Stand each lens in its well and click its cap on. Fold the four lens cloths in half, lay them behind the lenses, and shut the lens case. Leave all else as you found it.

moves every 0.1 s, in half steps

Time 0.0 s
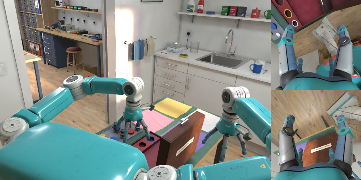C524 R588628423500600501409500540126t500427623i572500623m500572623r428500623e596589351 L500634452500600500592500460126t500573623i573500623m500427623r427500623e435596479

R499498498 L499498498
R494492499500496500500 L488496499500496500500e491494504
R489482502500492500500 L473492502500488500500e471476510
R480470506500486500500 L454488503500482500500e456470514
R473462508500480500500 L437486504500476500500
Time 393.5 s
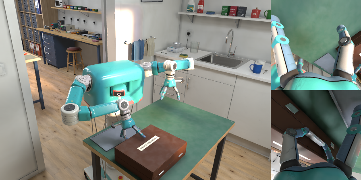C524 R502693518532591473565500576053t500467623i597500607m500534622r401500606e417646506 L563656591506600495575492434126t500572623i596500609m500427623r404500609e602618651

hold
hold
hold
Rr498500498
Rm500481490
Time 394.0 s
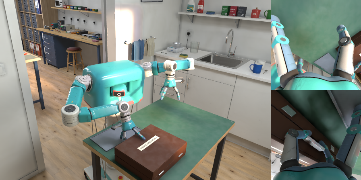C524 R502696518531591473565500576030t500476620i597500607m500520618r400500605e418648506 L563656591506600495575492434126t500572623i596500609m500427623r404500609e602618651

Rt500483502m500505499
Rt500480503m500509503
Rt500480503m500512504
R498492501t500480500m500512503
Rt500480498m500513502
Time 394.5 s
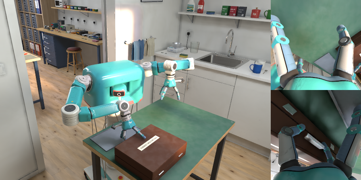C524 R502694518532591473565500576067t500452623i597500607m500532622r399500604e418647506 L563656591506600495575492434126t500572623i596500609m500427623r404500609e602617651

R498502500t500480497m500513502
Rt500484497m500513501
Rt500493500m500513500
Rt500502503m500513500
Rm500513499
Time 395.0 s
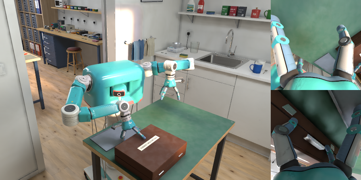C524 R502695518531591473565500576101t500435621i597500607m500549623r399500604e418648506 L563657591506600495575492434126t500572623i596500609m500427623r404500609e602618651

Rt500502503m500513499
Rt500504503m500512498
Rt500505503m500509499
Rt500504503m500507499
Rt500500501
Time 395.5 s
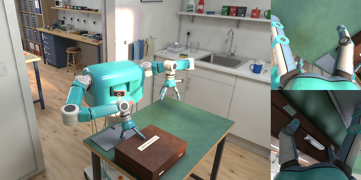C524 R502695518531591473566500575113t500439626i597500607m500566622r399500604e418647506 L563656591506600495575492434126t500572623i596500609m500427623r404500609e602618651

R502500500t500495500m500503500
R502502500t500488496
R500502498t500483493m500501500
Rt500484492
Rt500489493
